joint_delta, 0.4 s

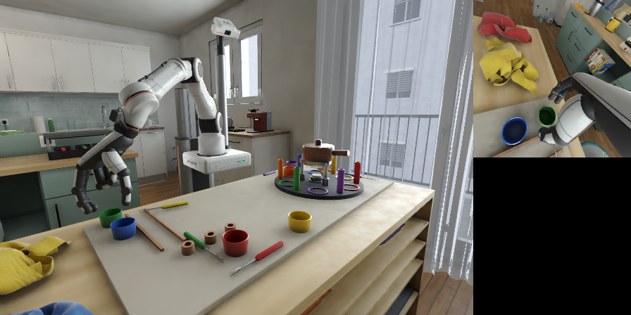R joints 45 43 71 -49 66 82, 527 -581 75, 24 4 -97, -57 -80 -17, 78, tips 21 17 177, 34 116 178, 9 116 178, -14 57 94, -30 55 85. Torso joints 511. Base. Camera 1232 -634 315, -81 55 -20, 57 82 -3

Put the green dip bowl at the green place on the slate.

R499498503499499503500t500501500i500500500r500500500l500500500 B500500500
